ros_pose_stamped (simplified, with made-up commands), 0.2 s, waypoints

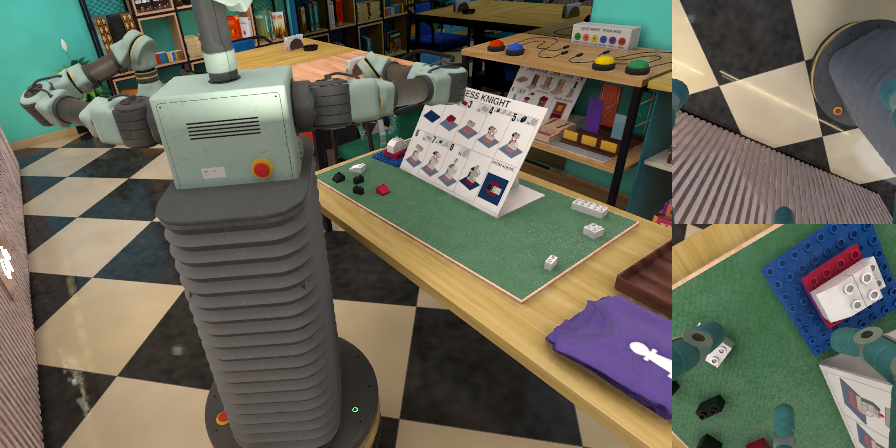R 493 -348 112, 13 -5 -99, -39 -92 0, 83, tips 0 -56 147, 40 23 146, -40 23 146. L 343 295 252, 0 0 -100, 0 -100 0, 142, tips 0 82 147, 71 -41 147, -71 -41 147. Base. Camera -985 -262 702, 85 5 -52, 0 -100 -10
right_pose: {position: {x: 0.4926, y: -0.3479, z: 0.1120}, orientation: {x: 0.977, y: -0.201, z: 0.068, w: 0.014}}
right_gripper: {position: 0.0835}
right_thumb: {thumb_x: 0.0000, thumb_y: -0.0562, thumb_z: 0.1465}
right_index: {index_x: 0.0403, index_y: 0.0233, index_z: 0.1464}
right_middle: {middle_x: -0.0403, middle_y: 0.0231, middle_z: 0.1463}
left_pose: {position: {x: 0.3432, y: 0.2945, z: 0.2522}, orientation: {x: 1.000, y: 0.000, z: -0.001, w: 0.000}}
left_gripper: {position: 0.1421}
left_thumb: {thumb_x: 0.0000, thumb_y: 0.0820, thumb_z: 0.1466}
left_index: {index_x: 0.0711, index_y: -0.0410, index_z: 0.1465}
left_middle: {middle_x: -0.0711, middle_y: -0.0410, middle_z: 0.1465}
base: {forward: 0.0000, left: 0.0000, turn_left: 0.000}

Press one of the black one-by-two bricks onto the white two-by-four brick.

right_pose: {position: {x: 0.4642, y: -0.3141, z: 0.1056}, orientation: {x: 0.999, y: 0.007, z: 0.042, w: 0.001}}
right_gripper: {position: 0.0802}
right_thumb: {thumb_x: 0.0000, thumb_y: -0.0502, thumb_z: 0.1465}
right_index: {index_x: 0.0405, index_y: 0.0235, index_z: 0.1463}
right_middle: {middle_x: -0.0405, middle_y: 0.0234, middle_z: 0.1462}
left_pose: {position: {x: 0.3435, y: 0.2944, z: 0.2520}, orientation: {x: 1.000, y: 0.000, z: 0.000, w: 0.001}}
base: {forward: -0.0001, left: 0.0000, turn_left: 0.000}
